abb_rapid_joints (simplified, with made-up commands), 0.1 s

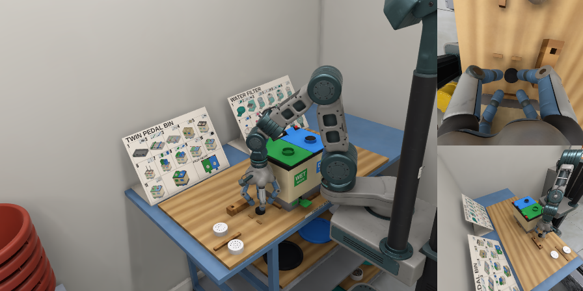R joints -39 6 4 136 0 40 70, 409 252 69, 0 0 -100, 81 -59 0, 45, tips 0 -32 158, 32 0 158, 0 32 158, -32 0 157. Torso joints 575. Base. Camera -431 1003 926, 72 -50 -48, -61 -79 -10
MoveAbsJ [-39.1,5.7,3.6,136.1,-0.3,40.3,69.7], v10, fine, tool0;
g_MoveTo 45.2;
Set_thumb [0.0,-32.2,157.7];
Set_index [32.2,0.0,157.6];
Set_middle [0.0,31.9,157.7];
Set_ring [-32.2,0.0,157.5];
Set_torso [575.0];
Set_base [0.0,0.0,0.0];

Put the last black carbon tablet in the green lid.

MoveAbsJ [-39.5,5.5,5.8,136.1,0.3,37.9,69.9], v100, fine, tool0;
g_MoveTo 45.1;
Set_thumb [0.0,-31.8,157.1];
Set_index [31.8,0.0,157.0];
Set_middle [0.0,32.3,157.8];
Set_ring [-31.8,0.0,156.8];
